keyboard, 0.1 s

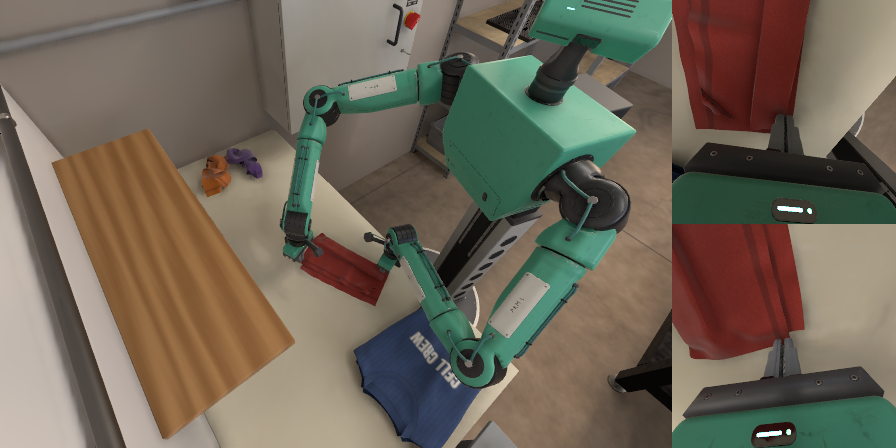R -77 982 553, 0 100 0, -52 0 -85, 4. L 216 974 518, -8 100 4, 53 1 85, 2. Base. Camera 1776, 4 81 58, 100 -5 0

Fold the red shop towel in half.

R> r5 w1 z3 L> d1 w1 z15
